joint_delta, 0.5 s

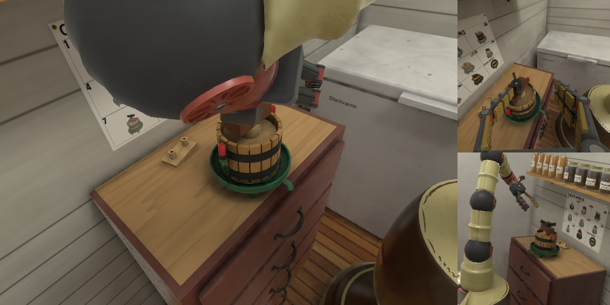R joints -37 8 13 90 -45 101 -53, 491 108 299, 6 -82 -57, -100 -7 1, 90. Torso joints 71. Camera 405 435 493, 33 -65 -69, -92 -39 -7

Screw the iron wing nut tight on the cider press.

done
